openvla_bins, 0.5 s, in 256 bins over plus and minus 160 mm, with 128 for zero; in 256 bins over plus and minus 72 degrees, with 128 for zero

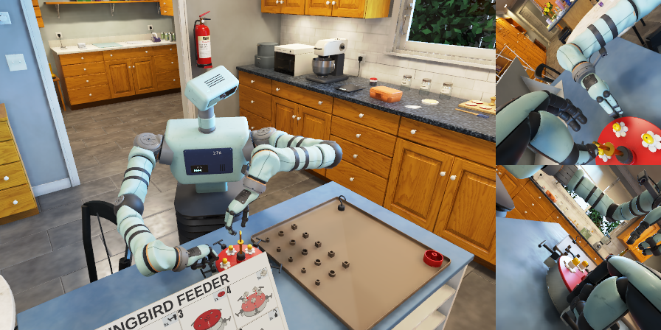R -109 296 995, 36 71 61, 76 -60 24, 0, tips 18 37 68, 15 40 104, 5 37 63. L -28 174 952, 1 90 45, 69 -33 64, 28, tips 13 -19 104, 20 -60 105, 5 -60 105. Base. Camera 752, -1 -89 -45

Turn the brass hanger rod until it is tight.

128 128 128 128 128 128 0 128 128 128 128 128 128 128 128 128 130 128 129 128 67 97 89 128 128 128 128 128 128 128 128 128 128 128 128
